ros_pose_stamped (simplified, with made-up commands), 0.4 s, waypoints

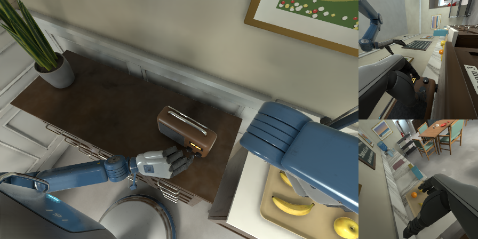R 531 -511 1383, 75 -41 -52, -62 -71 -34, 136, tips 21 -16 175, 30 148 177, 6 149 178, -18 150 173, -40 147 146. L 482 -153 1018, 81 -45 -37, 15 78 -61, 29, tips 21 -32 176, 22 -101 178, 9 -62 105, -14 -57 93, -30 -55 84. Camera 258 -222 1795, 42 18 -89, 42 -91 1
right_pose: {position: {x: 0.5310, y: -0.5110, z: 1.3827}, orientation: {x: 0.783, y: -0.383, z: 0.489, w: 0.024}}
right_gripper: {position: 0.1363}
right_thumb: {thumb_x: 0.0212, thumb_y: -0.0155, thumb_z: 0.1753}
right_index: {index_x: 0.0299, index_y: 0.1484, index_z: 0.1770}
right_middle: {middle_x: 0.0056, middle_y: 0.1491, middle_z: 0.1780}
right_ring: {ring_x: -0.0178, ring_y: 0.1497, ring_z: 0.1727}
right_little: {little_x: -0.0399, little_y: 0.1470, little_z: 0.1459}
left_pose: {position: {x: 0.4818, y: -0.1525, z: 1.0183}, orientation: {x: -0.086, y: 0.823, z: -0.321, w: 0.461}}
left_gripper: {position: 0.0286}
left_thumb: {thumb_x: 0.0209, thumb_y: -0.0316, thumb_z: 0.1764}
left_index: {index_x: 0.0215, index_y: -0.1014, index_z: 0.1783}
left_middle: {middle_x: 0.0090, middle_y: -0.0616, middle_z: 0.1051}
left_ring: {ring_x: -0.0139, ring_y: -0.0566, ring_z: 0.0935}
left_little: {little_x: -0.0300, little_y: -0.0554, little_z: 0.0843}

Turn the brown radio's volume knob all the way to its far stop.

right_pose: {position: {x: 0.5317, y: -0.5107, z: 1.3825}, orientation: {x: 0.783, y: -0.383, z: 0.490, w: 0.025}}
left_pose: {position: {x: 0.4859, y: -0.1511, z: 1.0159}, orientation: {x: -0.103, y: 0.812, z: -0.338, w: 0.465}}
left_thumb: {thumb_x: 0.0209, thumb_y: -0.0322, thumb_z: 0.1764}
left_index: {index_x: 0.0209, index_y: -0.1007, index_z: 0.1782}
left_middle: {middle_x: 0.0089, middle_y: -0.0621, middle_z: 0.1051}
left_ring: {ring_x: -0.0139, ring_y: -0.0567, ring_z: 0.0930}
left_little: {little_x: -0.0299, little_y: -0.0556, little_z: 0.0839}
